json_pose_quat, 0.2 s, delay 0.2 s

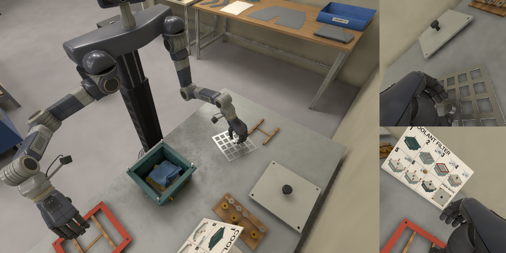R 430 -599 240, 9 0 -100, 100 1 9, 55, tips 15 12 124, 21 82 125, 4 82 125, -13 82 121, -28 84 109. L 559 144 35, 0 0 -100, -100 0 0, 28, tips 15 -25 124, 21 -69 126, 4 -69 125, -12 -69 122, -27 -70 109. Base. Camera 850 -464 916, -47 44 -76, 73 68 -5
{"right": {"position": [0.430, -0.599, 0.240], "rotation": [0.032, 0.704, 0.708, 0.030], "gripper": 0.055, "thumb": [0.015, 0.012, 0.124], "index": [0.021, 0.082, 0.125], "middle": [0.004, 0.082, 0.125], "ring": [-0.013, 0.082, 0.121], "little": [-0.028, 0.084, 0.109]}, "left": {"position": [0.559, 0.144, 0.035], "rotation": [0.001, 0.706, -0.708, -0.001], "gripper": 0.028, "thumb": [0.015, -0.025, 0.124], "index": [0.021, -0.069, 0.126], "middle": [0.004, -0.069, 0.125], "ring": [-0.012, -0.069, 0.122], "little": [-0.027, -0.070, 0.109]}, "base": [0.000, 0.000, 0.000]}

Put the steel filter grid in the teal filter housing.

{"right": {"little": [-0.027, 0.084, 0.109]}, "left": {"position": [0.559, 0.144, 0.025], "thumb": [0.015, -0.026, 0.124], "index": [0.022, -0.069, 0.126], "little": [-0.027, -0.070, 0.110]}}
